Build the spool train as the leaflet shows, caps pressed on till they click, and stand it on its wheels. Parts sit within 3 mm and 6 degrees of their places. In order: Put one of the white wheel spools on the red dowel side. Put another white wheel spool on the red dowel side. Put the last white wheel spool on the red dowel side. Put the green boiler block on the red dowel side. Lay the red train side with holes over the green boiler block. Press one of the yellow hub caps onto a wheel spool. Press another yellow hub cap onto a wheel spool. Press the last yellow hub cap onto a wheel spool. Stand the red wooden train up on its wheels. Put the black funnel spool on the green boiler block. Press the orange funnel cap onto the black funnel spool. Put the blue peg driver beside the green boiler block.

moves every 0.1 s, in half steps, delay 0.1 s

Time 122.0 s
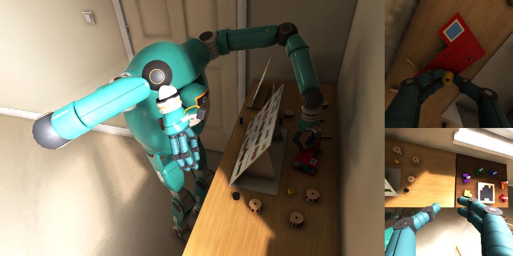C538 R488624379528590466474473407031t500475645i512524646m488524647e403597386 L599706471503600500402503480014t500515645i512485645m488484646e583609532

L501522502
L501526502
L501530502
L503502500
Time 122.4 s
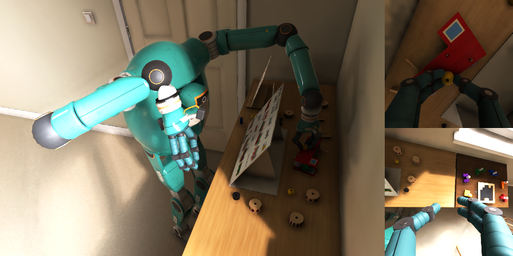C538 R487624379528590466474473407031t500475645i512524646m488524647e403597386 L599707471503600500402503480014t500515644i512485645m488484645e583609532

hold
hold
hold
R500500500
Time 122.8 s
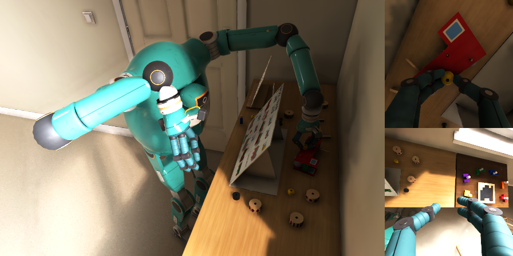C538 R488624379527590466474473407031t500475645i512524646m488524647e403597385 L599706471502600500402502480013t500515644i512485645m488485645e584609532

hold
L502502499
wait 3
L500500500
hold
hold
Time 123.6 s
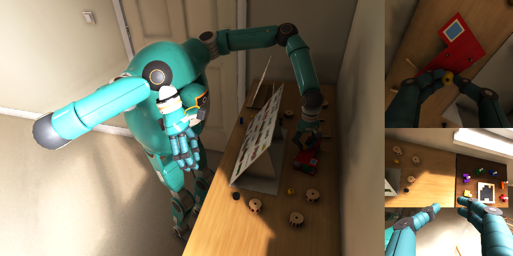C538 R488624379527590466474473407031t500475645i512524646m488524647e403597386 L599706471503600500402503480013t500515644i512485645m488485646e584609532

hold
Lt500478490i500516494m500517494
Lt500491497i500507498m500507498
Lt500501500i500499500m500499500
Lt500502500i500498500m500499500
Lt500502500i500497500m500498500
L500502500t500502500i500497500m500497500
Lt500502499m500498499
Lm500498499
Lt500502500m500499500
Lt500502501i500499501m500499501
